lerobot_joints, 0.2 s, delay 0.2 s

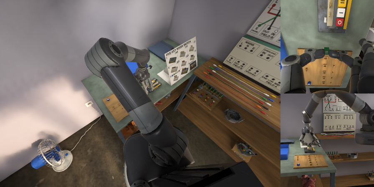R joints -34 50 -55 107 34 62 97, 586 -69 91, -2 -1 -100, -93 -36 3, 8, tips 0 -18 158, 30 95 176, 0 13 160, -30 99 175. Torso joints 771. Camera 20 134 830, 54 -18 -82, -31 -95 0
{"j1.pos": -34.3, "j2.pos": 49.7, "j3.pos": -54.9, "j4.pos": 106.9, "j5.pos": 33.8, "j6.pos": 61.9, "j7.pos": 97.0, "grip.pos": 6, "thumb_x.pos": 0.0, "thumb_y.pos": -18.3, "thumb_z.pos": 158.1, "index_x.pos": 30.3, "index_y.pos": 95.3, "index_z.pos": 175.8, "middle_x.pos": 0.0, "middle_y.pos": 13.4, "middle_z.pos": 159.9, "ring_x.pos": -30.3, "ring_y.pos": 98.7, "ring_z.pos": 174.6, "t1.pos": 770.5}

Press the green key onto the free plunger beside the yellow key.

{"j1.pos": -22.8, "j2.pos": 50.6, "j3.pos": -54.6, "j4.pos": 100.2, "j5.pos": 29.8, "j6.pos": 66.1, "j7.pos": 90.1, "grip.pos": 0, "thumb_x.pos": 0.0, "thumb_y.pos": -13.5, "thumb_z.pos": 155.1, "index_x.pos": 30.3, "index_y.pos": 94.9, "index_z.pos": 176.0, "middle_x.pos": 0.0, "middle_y.pos": 5.4, "middle_z.pos": 155.8, "ring_x.pos": -30.3, "ring_y.pos": 94.7, "ring_z.pos": 176.6, "t1.pos": 770.5}
